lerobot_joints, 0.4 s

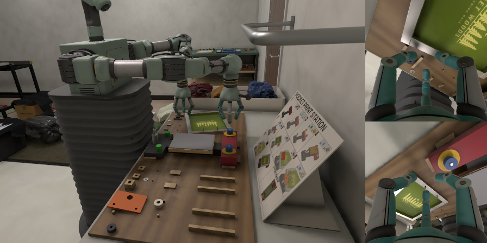R joints 88 -2 -97 49 -118 100 -10, 606 21 114, 1 1 -100, -87 -50 -1, 44, tips 0 -30 147, 26 15 146, -26 15 147. L joints 98 48 -122 134 -128 80 47, 348 214 62, 0 1 -100, 95 -31 0, 44, tips 0 30 147, 26 -15 147, -26 -15 146. Torso joints 329. Base. Camera 622 -978 521, -21 90 -39, 98 21 -6
{"right_j1.pos": 88.5, "right_j2.pos": -2.5, "right_j3.pos": -96.8, "right_j4.pos": 48.8, "right_j5.pos": -118.1, "right_j6.pos": 100.5, "right_j7.pos": -9.6, "right_grip.pos": 31, "right_thumb_x.pos": 0.0, "right_thumb_y.pos": -30.3, "right_thumb_z.pos": 146.8, "right_index_x.pos": 26.1, "right_index_y.pos": 14.8, "right_index_z.pos": 146.3, "right_middle_x.pos": -26.0, "right_middle_y.pos": 15.1, "right_middle_z.pos": 146.8, "left_j1.pos": 97.7, "left_j2.pos": 47.9, "left_j3.pos": -122.3, "left_j4.pos": 133.7, "left_j5.pos": -128.1, "left_j6.pos": 79.7, "left_j7.pos": 46.6, "left_grip.pos": 31, "left_thumb_x.pos": 0.0, "left_thumb_y.pos": 30.2, "left_thumb_z.pos": 146.6, "left_index_x.pos": 26.0, "left_index_y.pos": -15.0, "left_index_z.pos": 146.5, "left_middle_x.pos": -26.1, "left_middle_y.pos": -14.9, "left_middle_z.pos": 146.4, "t1.pos": 329.2, "forward.pos": 0.0, "left.pos": 0.0, "turn_left.pos": 0.0}

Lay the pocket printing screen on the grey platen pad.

{"right_j1.pos": 88.4, "right_j2.pos": -1.0, "right_j3.pos": -96.5, "right_j4.pos": 50.5, "right_j5.pos": -118.1, "right_j6.pos": 100.2, "right_j7.pos": -9.2, "right_grip.pos": 31, "right_thumb_x.pos": 0.0, "right_thumb_y.pos": -30.7, "right_thumb_z.pos": 146.8, "right_index_x.pos": 26.2, "right_index_y.pos": 14.8, "right_index_z.pos": 146.3, "right_middle_x.pos": -26.1, "right_middle_y.pos": 15.1, "right_middle_z.pos": 146.8, "left_j1.pos": 97.7, "left_j2.pos": 46.5, "left_j3.pos": -121.9, "left_j4.pos": 133.9, "left_j5.pos": -128.1, "left_j6.pos": 80.5, "left_j7.pos": 47.9, "left_grip.pos": 31, "left_thumb_x.pos": 0.0, "left_thumb_y.pos": 30.6, "left_thumb_z.pos": 146.6, "left_index_x.pos": 26.1, "left_index_y.pos": -15.0, "left_index_z.pos": 146.5, "left_middle_x.pos": -25.9, "left_middle_y.pos": -14.7, "left_middle_z.pos": 146.3, "t1.pos": 329.2, "forward.pos": 2.8, "left.pos": 52.6, "turn_left.pos": 0.0}
